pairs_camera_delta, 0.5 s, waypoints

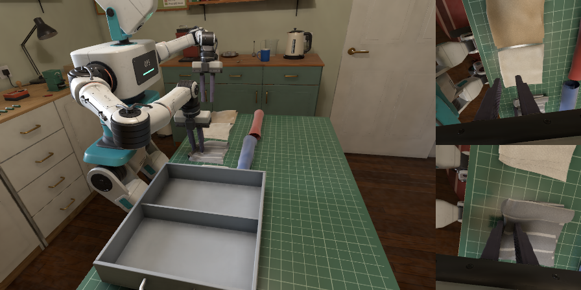R -79 15 969, 9 79 61, 98 5 -20, 22. L -48 -212 1110, -1 96 27, 97 7 -24, 30. Base. Camera 508, -5 -86 -50

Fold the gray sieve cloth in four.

R: position x=+5 y=+2 z=-1 rotation rx=+0.1 ry=+0.2 rz=+0.2 grip=-5 | L: position x=+0 y=+0 z=+0 | base forward=+0 left=+0 turn_left=+0.0
